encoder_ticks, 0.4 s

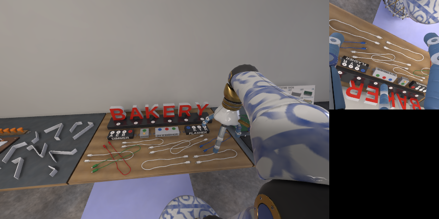R joints 20 -11 3 101 0 89 -108, 345 -89 354, 0 0 -100, 0 100 0, 142, tips 0 -82 147, 71 41 147, -71 41 147. Torso joints 522. Base. Camera 29 149 716, 82 -2 -58, -2 -100 0
2281,1927,2077,3199,2053,3066,820,142,0,-82,147,71,41,147,-71,41,147,522,0,0,2048

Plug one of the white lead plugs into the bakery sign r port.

2281,1926,2078,3200,2053,3066,820,142,0,-82,147,71,41,147,-71,41,147,522,70,8,2082
